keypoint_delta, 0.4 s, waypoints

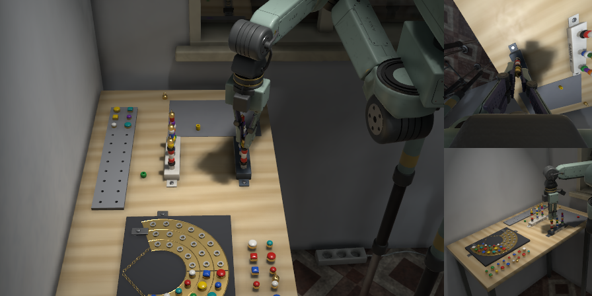R 66 812 992, 0 100 0, -93 0 36, 11. Camera 1731, 1 65 76, 100 -2 0

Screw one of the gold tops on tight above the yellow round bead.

R500498500513501510487501490
